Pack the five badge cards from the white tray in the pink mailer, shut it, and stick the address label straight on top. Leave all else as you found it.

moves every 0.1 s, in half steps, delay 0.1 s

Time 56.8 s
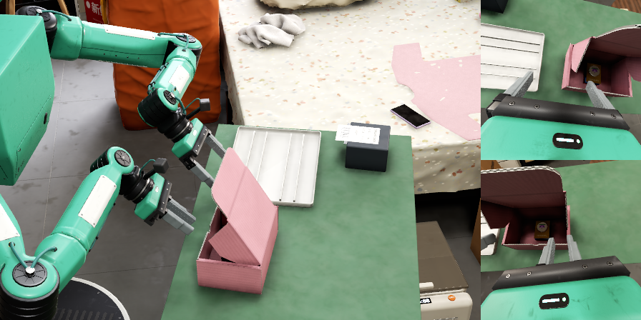C537 R467787573572569492496493400025e403747488 L484788628563576483479496402110e452763728

R485474521486466509500 L561512550495502534500
R486476519486466509500 L576512518495502532500
R490478520486466509500 L587512494496504528500
R493478523486468507500 L590512478495504523500
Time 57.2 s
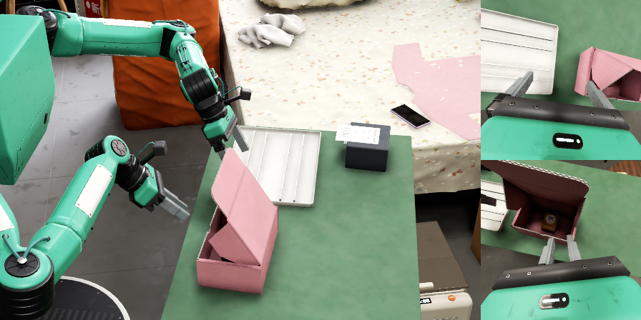C537 R464781578567574504526481405025e403740486 L500791639538590479479486403110e451759735

R497480526486468507500e512468502 L588514472495504522500
R499480526486466509500 L587514467495504522500
R500482527486466509500 L573514452495502522500
R502482527486466507500 L553520432496502520500
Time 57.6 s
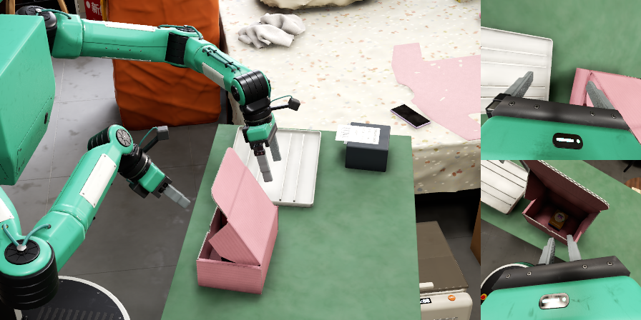C537 R464777582562578511547475415025e405735487 L518794633523594474479479404110e455758725

R504484528486466507500 L526524416497504516500
R506484528486466509500 L501526406498504512500
R508486530486468509500 L486526403498502510500
R510484531486468507500 L478526401498502508500
